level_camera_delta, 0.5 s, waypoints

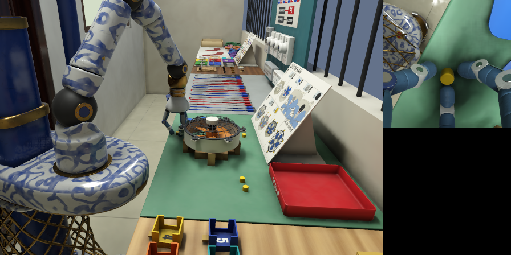R -50 442 1045, 0 100 0, 100 0 -6, 27, tips 0 -22 146, 19 11 146, -18 10 146. Base. Camera 1256, 0 38 93, 100 -1 0

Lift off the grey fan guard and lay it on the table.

R509422488500488500510t500493501i506503501m493504501 B500500500
